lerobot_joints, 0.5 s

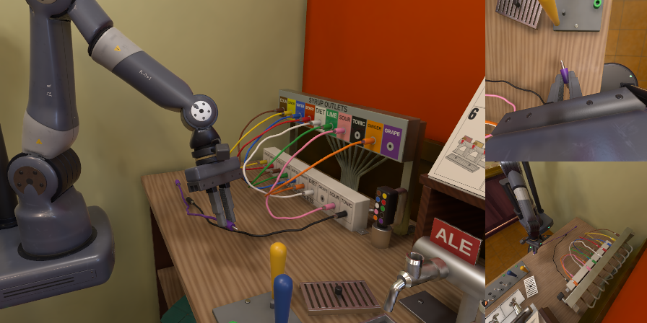R joints 24 19 109 -25 40 65, 393 -216 992, 12 -35 -93, -95 -31 0, 13. Torso joints 518. Base. Camera 164 -813 1335, 38 86 -32, 91 -41 0
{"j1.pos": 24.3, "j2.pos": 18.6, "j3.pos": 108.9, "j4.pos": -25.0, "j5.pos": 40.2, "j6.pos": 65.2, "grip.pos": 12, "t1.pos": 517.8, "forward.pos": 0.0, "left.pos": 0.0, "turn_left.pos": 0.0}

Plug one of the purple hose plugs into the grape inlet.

{"j1.pos": 16.4, "j2.pos": 15.5, "j3.pos": 99.6, "j4.pos": -9.8, "j5.pos": 44.6, "j6.pos": 25.1, "grip.pos": 0, "t1.pos": 517.8, "forward.pos": -0.1, "left.pos": 0.1, "turn_left.pos": 0.0}
